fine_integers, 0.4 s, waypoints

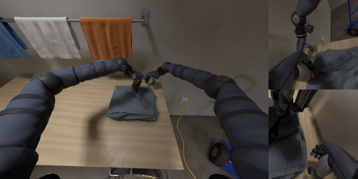R 716 -132 872, 2 0 -100, 62 79 1, 32, tips 14 23 124, 22 70 126, 3 70 126, -13 70 122, -27 72 109. L 603 -24 951, 0 0 -100, -56 83 0, 0, tips 15 -39 125, 20 -54 126, 5 -52 127, -13 -47 122, -27 -49 109. Base. Head 0 46. Camera 131 0 1395, 70 0 -72, 0 -100 0
71620,-13228,87158,10161,29480,55,3180,1358,2328,12361,2237,6984,12610,324,7031,12615,-1272,6985,12162,-2711,7184,10940,60289,-2390,95136,-9171,30011,50,0,1493,-3896,12512,1971,-5356,12629,480,-5173,12710,-1277,-4706,12214,-2725,-4904,10943,0,0,0,5,8010

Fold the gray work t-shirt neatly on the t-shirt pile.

72510,-13140,86809,12152,28953,42,3022,1458,2428,12461,2138,6884,12510,424,6931,12515,-1270,6922,12159,-2752,7124,10935,60048,-1329,95248,-9161,30021,48,0,1908,-7435,10788,1941,-3423,11796,525,-3902,12055,-1261,-4643,12184,-2713,-4939,10942,0,0,0,6,8020
